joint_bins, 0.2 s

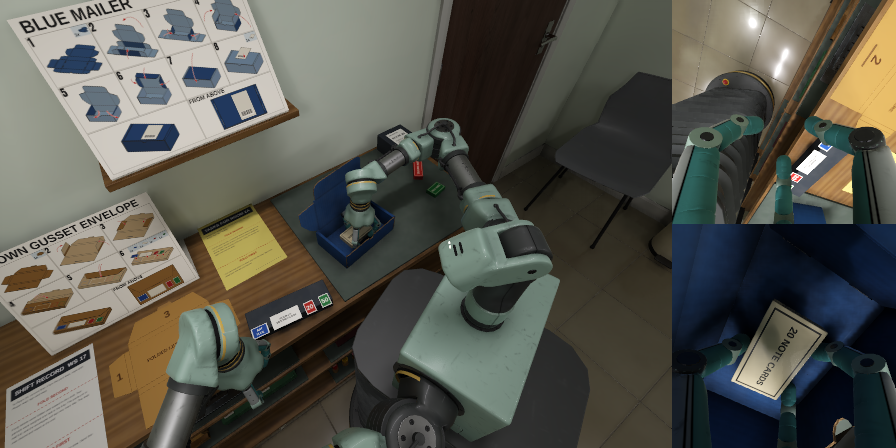R joints 97 49 -98 124 -123 102 53, 422 -219 28, 5 -1 -100, -98 18 -5, 66, tips 0 -48 147, 30 23 145, -29 24 145. L joints 108 64 -77 130 -116 136 54, 333 297 181, 0 0 -100, 82 58 0, 51, tips 0 34 146, 29 -17 146, -29 -17 146. Torso joints 287. Base. Camera 59 309 862, 42 -48 -77, -80 -59 -6

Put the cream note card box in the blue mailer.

128 128 128 128 128 128 128 138 128 124 128 133 131 128 123 130 128 128 128 128 128 128 128 128 93 128 128 128 128 128 128 128 128 128 128 128 128 128
